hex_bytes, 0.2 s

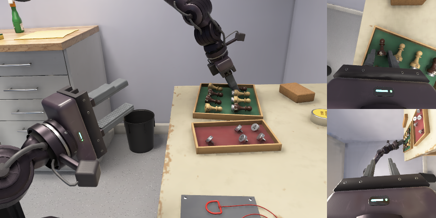R -79 169 412, 61 -15 77, 9 99 12, 38. L 223 326 842, 45 89 4, 5 2 -100, 36. Camera 350, -2 43 90, 100 5 0

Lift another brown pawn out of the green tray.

800800800800800800A86800800800800800800FFF
